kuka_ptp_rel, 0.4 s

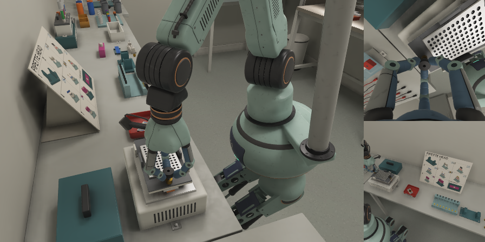R joints -43 11 109 -9 52 -167, 309 292 142, 1 0 -100, -81 -58 0, 20, tips 0 -18 146, 16 9 146, -15 9 146. Torso joints 192. Base. Camera 343 715 587, -12 -80 -59, -99 15 0

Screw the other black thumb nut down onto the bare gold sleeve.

PTP_REL {A1 0.01, A2 0.20, A3 0.17, A4 -0.04, A5 -0.36, A6 0.07}
GRIP(5.2)
